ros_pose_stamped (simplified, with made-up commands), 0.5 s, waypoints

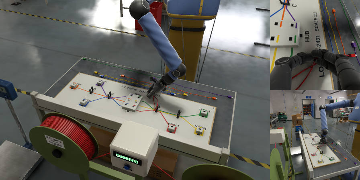R 659 -268 48, -34 -47 -82, -91 37 16, 0, tips 0 -14 162, 15 -2 157, -15 16 162. Base. Camera 1975 -197 1184, -76 -10 -64, -13 99 0
pose: {position: {x: 0.6587, y: -0.2681, z: 0.0484}, orientation: {x: 0.553, y: -0.777, z: 0.097, w: 0.285}}
gripper: {position: 0.0000}
thumb: {thumb_x: 0.0000, thumb_y: -0.0140, thumb_z: 0.1615}
index: {index_x: 0.0152, index_y: -0.0017, index_z: 0.1569}
middle: {middle_x: -0.0152, middle_y: 0.0155, middle_z: 0.1623}
base: {forward: 0.0000, left: 0.0000, turn_left: 0.000}

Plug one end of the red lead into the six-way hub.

pose: {position: {x: 0.6579, y: -0.2689, z: 0.0367}, orientation: {x: 0.553, y: -0.777, z: 0.098, w: 0.285}}
thumb: {thumb_x: 0.0000, thumb_y: -0.0033, thumb_z: 0.1553}
index: {index_x: 0.0152, index_y: -0.0024, index_z: 0.1561}
middle: {middle_x: -0.0152, middle_y: -0.0037, middle_z: 0.1508}
